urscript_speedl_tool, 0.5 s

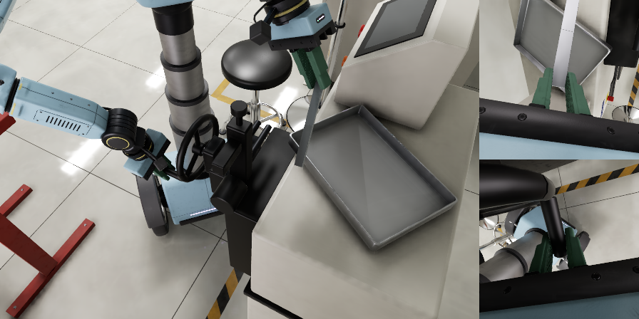R -202 780 534, 31 94 12, -46 25 -85, 18. L 127 430 482, 43 84 -33, -56 54 63, 19. Camera 964, -1 81 59, 100 2 0

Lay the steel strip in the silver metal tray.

speedl(in_tool([0.000, 0.000, 0.000, 0.00, 0.00, 0.00]), a=5) # right
rq_move(227) # right
speedl(in_tool([-0.012, -0.003, 0.106, -0.09, 0.27, -1.31]), a=5) # left
rq_move(255) # left
